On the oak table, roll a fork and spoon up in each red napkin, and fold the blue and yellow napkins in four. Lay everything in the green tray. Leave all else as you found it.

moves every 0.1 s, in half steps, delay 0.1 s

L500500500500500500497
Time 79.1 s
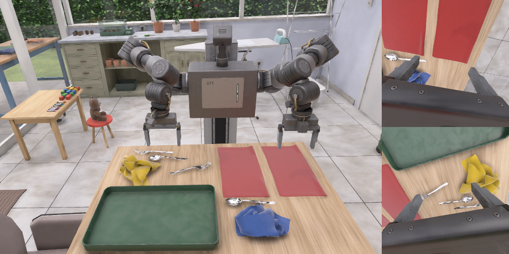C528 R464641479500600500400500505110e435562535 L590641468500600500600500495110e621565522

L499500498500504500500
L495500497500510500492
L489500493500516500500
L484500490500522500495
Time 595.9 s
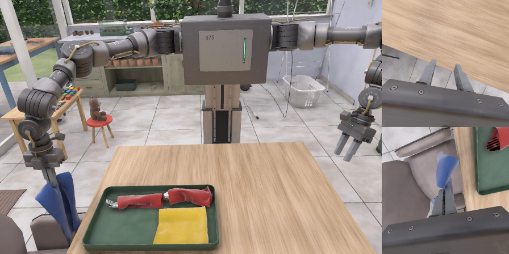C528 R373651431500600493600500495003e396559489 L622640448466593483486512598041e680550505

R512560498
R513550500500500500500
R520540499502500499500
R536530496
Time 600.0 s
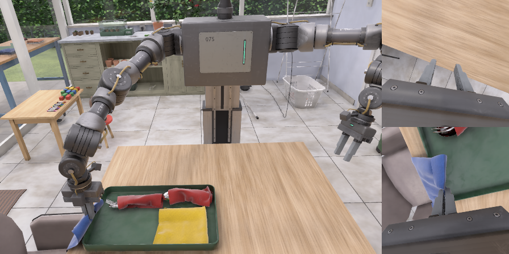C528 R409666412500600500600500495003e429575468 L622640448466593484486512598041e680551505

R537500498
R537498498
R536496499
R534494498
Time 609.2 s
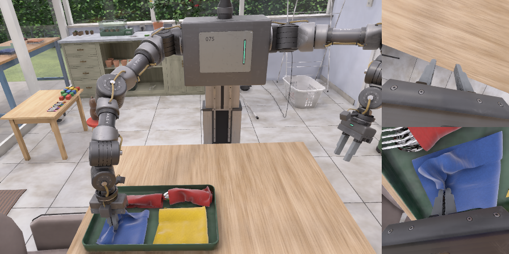C528 R424684416500600495600500495003e424581472 L622640448466593483486512598041e680551505

hold
R498506501503500500500
R500510500506500501500
R501514502508500501500
R502510499508500501500 L500500500
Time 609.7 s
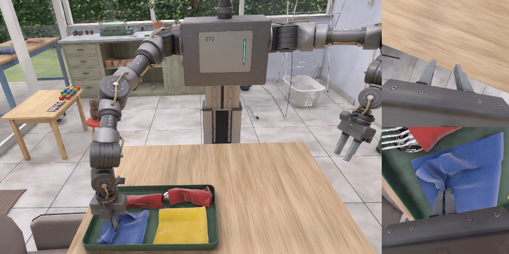C528 R424685416500600497600500495003e427583471 L622640448466593483486512598041e680551505

R502506499
hold
hold
hold
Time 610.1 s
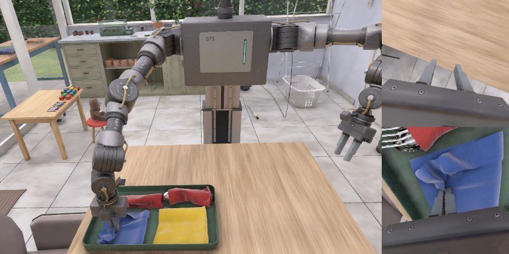C528 R424686416499600500600501495003e433585469 L623640448466593483486512598041e680551505

R497504500500500500510
R493504501
R491504502
R491504502500500500506
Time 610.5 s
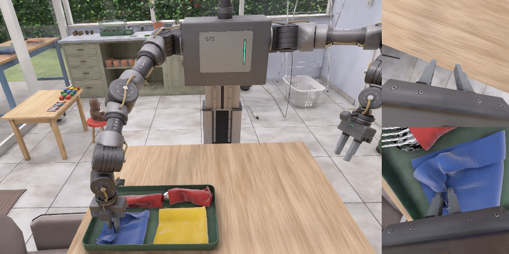C528 R424686416499600500600501495013e434585469 L623640448466593483486512598041e680551505

R491504502
R491504502500500500506
R491504502
R491504502500500500506
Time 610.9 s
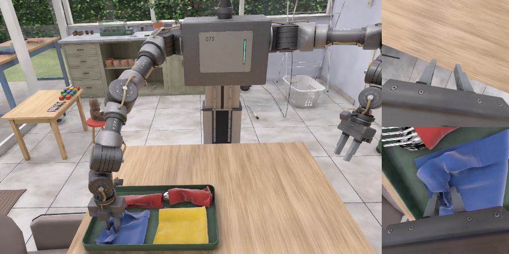C528 R422686416500600500600500495025e433585469 L623640448466593483486512598041e680551505

R490504500
R491504502500500500505
R491504502
R493504501
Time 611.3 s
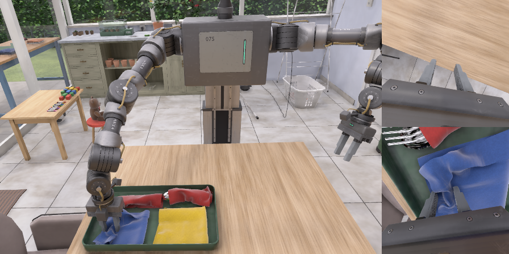C528 R421686416500600500600500495036e433586470 L623640448466593483486512598041e680551505

R493496501
R496486501
R497472500
R500464500
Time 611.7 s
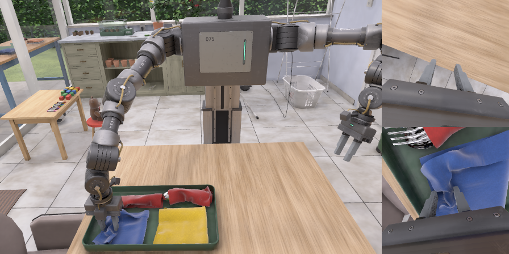C528 R420684416500600500600500495036e431585470 L622640448466593484486512598041e680551505

R500456500
R504456502497500500500
R504454502494500499500
R507454505492500499500
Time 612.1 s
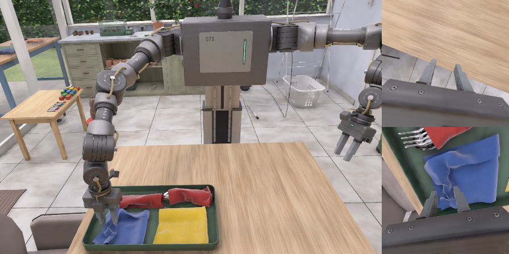C528 R420676416499600499600501495036e425577471 L623640448466593484486512598041e680551505

R508458504
R508466504494500499500
R508474504
R505482503497500500500
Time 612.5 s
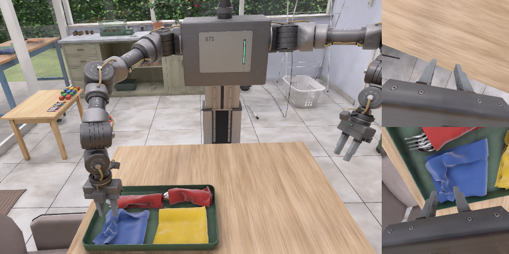C528 R422668417500600494600500495036e416571474 L622640448466593483486512598041e680551505

R504490502
hold
R500500500
hold
hold
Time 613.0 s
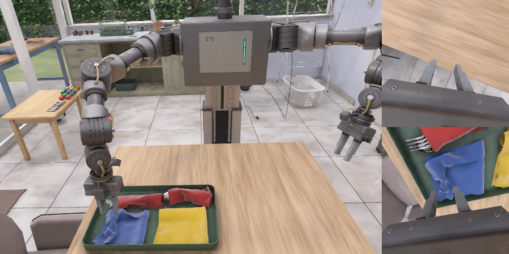C528 R422666417500600493600500495036e413569475 L622640448466593483486512598041e680551505

R501504494500494500503
R503506487498488501506
R505510481497482500500
R505512478497480500503
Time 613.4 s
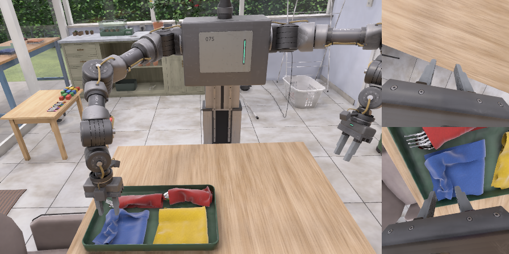C528 R423667415500600492600500502042e416569474 L622640448466593483486512598041e680551505

R504516476497476500500
R505520478497472500504
R505524481497472500500
R504524483497472500504
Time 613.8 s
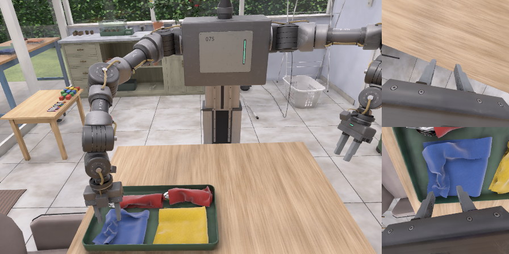C528 R424670411502600491599500517049e420571472 L622640448466593483486512598041e680551505

R503524487497472500500
R499526493498474501500
R499530496498484501500
R500532497
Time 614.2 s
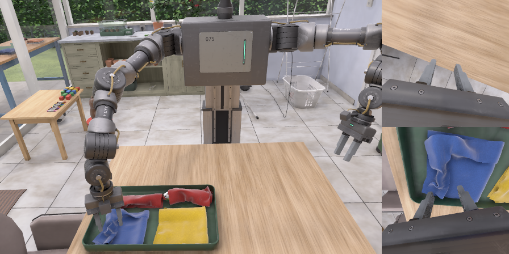C528 R424675409503600491594500534053e424575470 L622640448466593483486512598041e680551505

R500532500
R498528501500500500500
R500522500
R498518501
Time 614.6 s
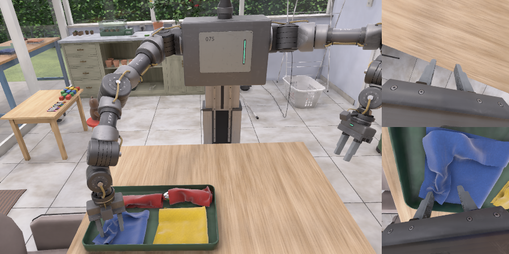C528 R424681409503599490593500536053e428580470 L622640448466593483486512598041e680551505

R500516500
R500518500
R500516500
R500512500
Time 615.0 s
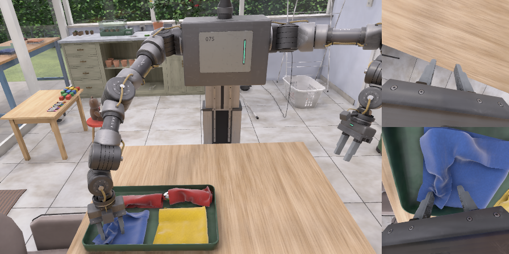C528 R424685409503599490593500536053e431583470 L622640448466593483486512598041e680551505

R499506498
hold
hold
hold
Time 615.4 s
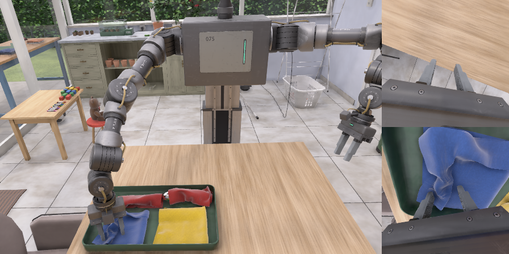C528 R424685409503599490593501536053e432585470 L623640448466593483486512598041e680551505

R497504500502500499506
R494504499500500500511
R493504498
R492504499500500500506
R492504499
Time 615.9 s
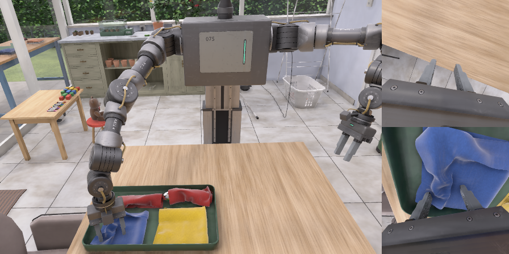C528 R424685408503599490593501536064e433585470 L623640448466593483486512598041e680551505

R492504499500500500506
R492504499
R493504498
hold
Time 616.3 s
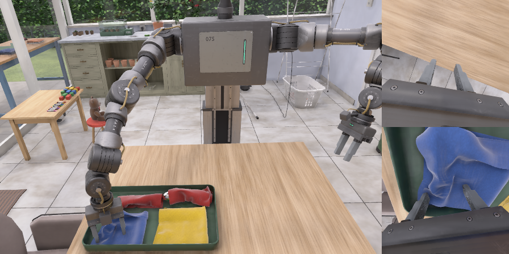C528 R423685408503599490593501536075e434586469 L623640448466593483486512598041e680551505

hold
hold
R498494501
R498480501
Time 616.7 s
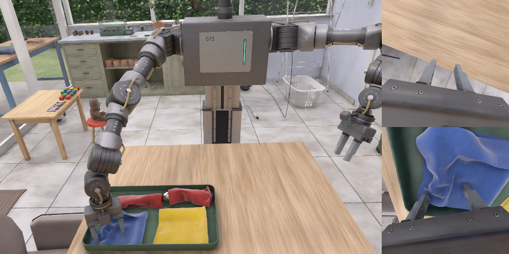C528 R422685408503599490593501536075e435587469 L623640448466593483486512598041e680551505

R498466501502502499500
R498458501502506499500
R504454507502514499500
R509454514503524500500
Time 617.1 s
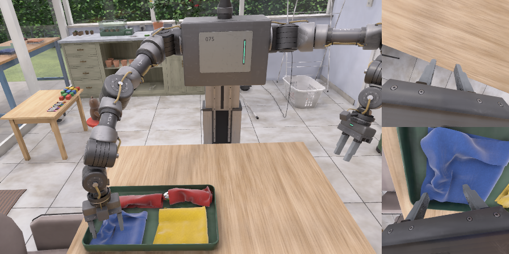C528 R422679408503600491594500533075e430581469 L622640448466593484486512598041e680551505

R511456522503532500500
R515458527504534502500
R514462530504532502500
R516468528504530502500
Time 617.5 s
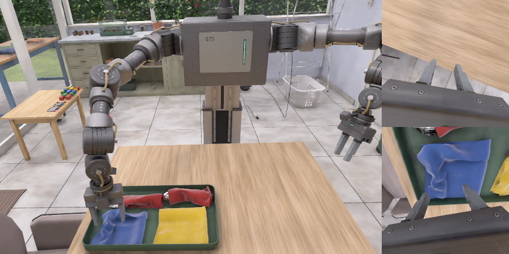C528 R424670412500600492599501513075e421573472 L622640448466593484486512598041e680551505

R513474525504532499500
R513478525506532498500
R513482525507532496500
R512484524507530499500
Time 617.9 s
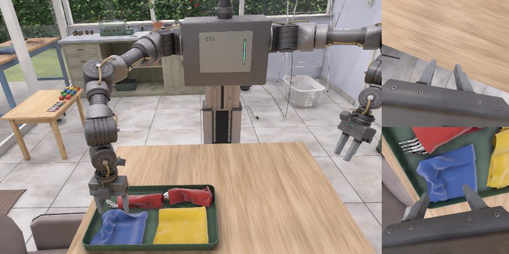C528 R427665417499600495600500491075e416569474 L622640448466593484486512598041e680551505

R511486519506528498500
R511490517504524499500
R509496514504518499500
R506498511504512499500
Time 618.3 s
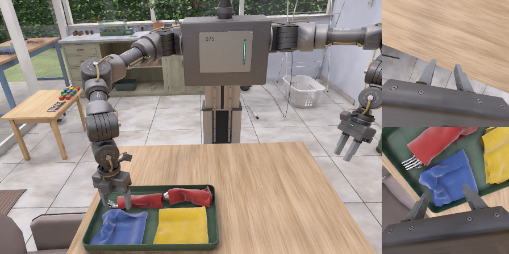C528 R429663421500600499596500473075e414568475 L622640448466593483486512598041e680551505

hold
R501500502500504500500
R500500500500502500500
hold
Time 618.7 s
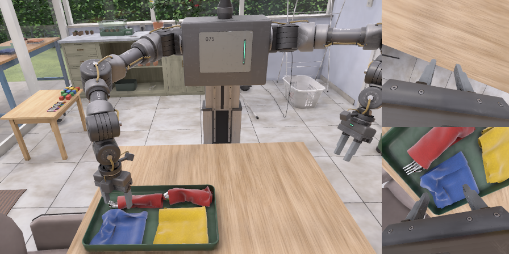C528 R430662422500600500595500469075e414569475 L622640448466593484486512598041e680551505

R500500500
hold
R499500498500502500500
R499500498500508500500
R497502497500518500497
R496504495500524500500
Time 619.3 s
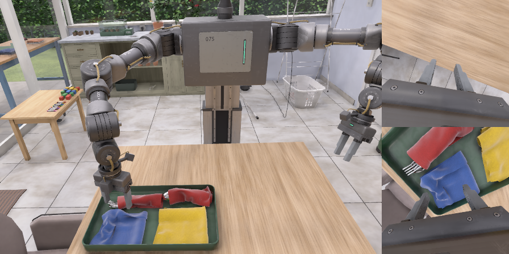C528 R429662422500600500594500465075e414569475 L622640448466593483486512598041e680551505

R495506494500528500500
R495508491501532502500
R495510491501534502495
R496512493500534500500
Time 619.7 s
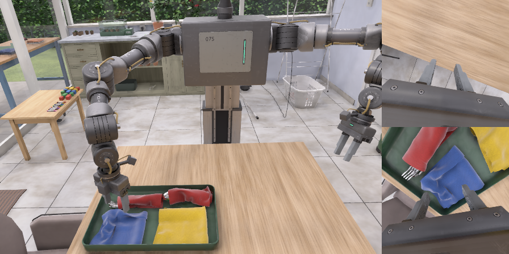C528 R428664420500600501583501445067e417571474 L622640448466593483486512598041e680551505

R495514494500534500500
R493518495500534500500
R495518494501534502496
R495520494501534502500
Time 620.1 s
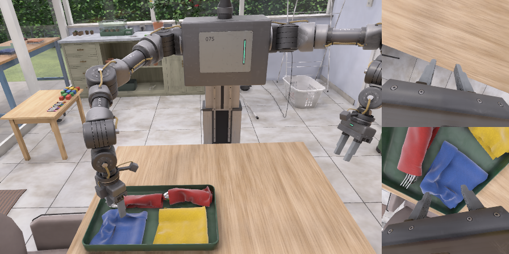C528 R428667419500600501570501429063e418573473 L622640448466593483486512598041e680551505

R496520493500534500500
R495522494500534500500
R493524495500534500496
R495528494501532502500
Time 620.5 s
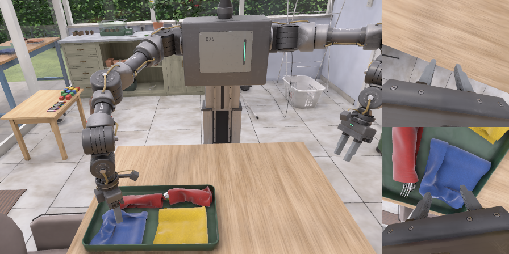C528 R427671418500600502552502414059e422577472 L622640448466593483486512598041e680551505

R495532494498530501500
R496538495498526501500
R496538498498518501500
R499534498
